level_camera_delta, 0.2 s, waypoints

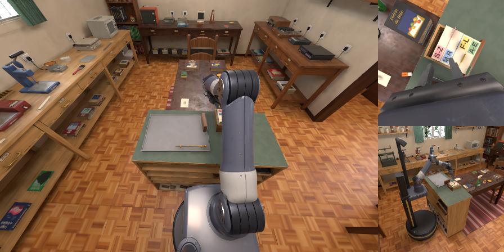R 203 580 639, 40 90 18, 63 -13 -76, 40. Base. Head 1 51. Camera 1598, 0 78 62, 100 0 0

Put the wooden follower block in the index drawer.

R477499489494476511500 B500500500 E500499
